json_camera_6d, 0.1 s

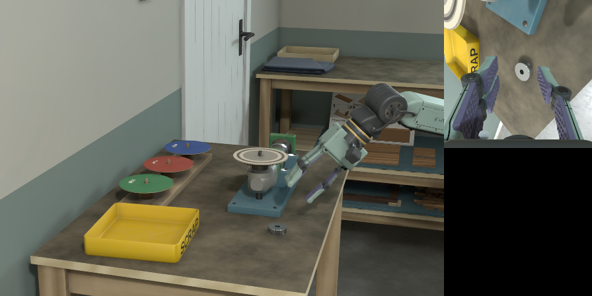R 173 82 1517, -68 71 16, 72 64 26, 48. Base. Camera 604, 1 -96 -29
{"arm": {"position": [0.173, 0.082, 1.517], "rotation": [-0.084, -0.298, 0.951, 0.724, 0.637, 0.264], "gripper": 0.048}, "base": [0.000, 0.000, 0.000]}

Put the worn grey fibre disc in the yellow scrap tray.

{"arm": {"position": [0.185, 0.069, 1.530], "rotation": [-0.083, -0.295, 0.952, 0.604, 0.745, 0.283], "gripper": 0.048}, "base": [0.000, 0.000, 0.000]}
